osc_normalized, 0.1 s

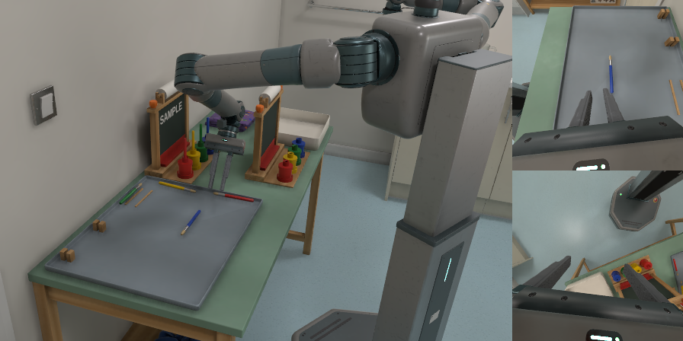R 423 -385 1190, 1 0 -100, 0 100 0, 128. L 489 329 862, -31 46 -83, 75 65 8, 27. Base. Camera -676 1199 1671, 66 -59 -46, -64 -76 6

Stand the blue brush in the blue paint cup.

[0.000, 0.003, 0.001, 0.000, 0.000, 0.000, -1.00, 0.005, 0.103, -0.031, 0.009, 0.046, -0.039, 0.57, 0.000, 0.000, 0.000]
